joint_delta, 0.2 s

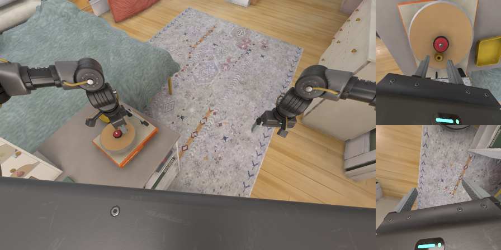R joints 78 44 -102 100 -70 -12 145, 482 -299 135, 1 -1 -100, 0 100 -1, 110. L joints 77 46 -101 107 -74 -15 98, 452 344 125, 0 1 -100, 78 62 0, 42. Torso joints 852. Base. Camera 118 36 754, 51 2 -86, 8 -100 2

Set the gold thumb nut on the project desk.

R500500500498501501498500 L498498500497503497500500 B500500500
